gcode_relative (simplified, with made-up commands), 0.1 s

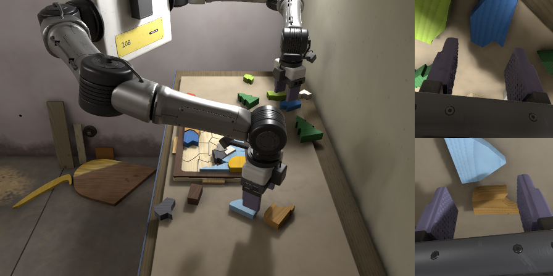R 677 -245 74, 0 -1 -100, -8 100 -1, 67. L 525 189 73, 0 0 -100, 89 -45 0, 53. Base. Camera 915 -758 653, -47 64 -61, 80 60 0

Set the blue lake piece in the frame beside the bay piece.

T2 G91 G1 X2.7 Y3.4 Z-5.0 A0.0 B0.0 C0.5 S52.9
